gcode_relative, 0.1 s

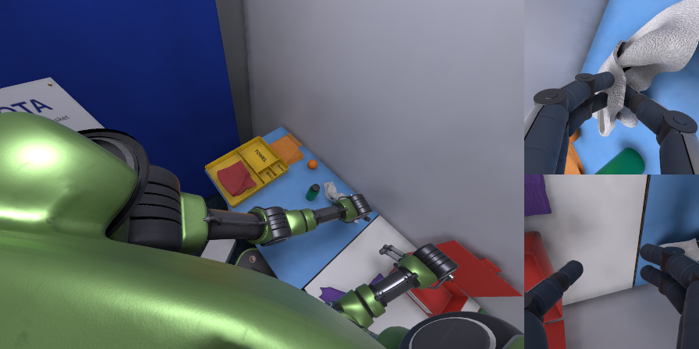R 362 -426 146, 29 18 -94, 39 88 29, 55, tips 0 -37 145, 12 35 146, -12 36 146. L 545 -236 101, 69 -13 -71, -72 -1 -70, 2, tips 0 12 146, 12 -6 147, -12 -8 148. Base. Camera 93 25 933, 45 21 -87, 42 -91 0

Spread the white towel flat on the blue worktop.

T1 G91 G1 X0.0 Y0.0 Z0.0 A0.0 B0.0 C0.0 S55.3
T2 G91 G1 X1.8 Y3.8 Z9.1 A0.0 B-0.4 C-1.0 S0.0
